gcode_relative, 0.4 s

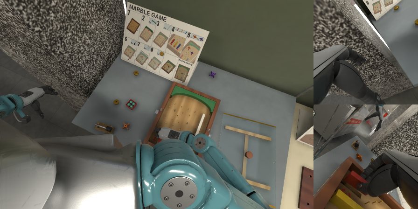R 201 -251 65, 19 21 -96, 47 84 28, 7, tips 15 36 124, 21 57 126, 4 58 125. L 371 241 127, 0 0 -100, -95 32 0, 96, tips 15 12 123, 21 -106 124, 4 -106 125. Base. Camera 41 -207 808, 39 -4 -92, -8 -100 1

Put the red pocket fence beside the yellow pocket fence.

T1 G91 G1 X-0.1 Y0.2 Z-2.7 A0.4 B0.1 C-1.0 S0.0
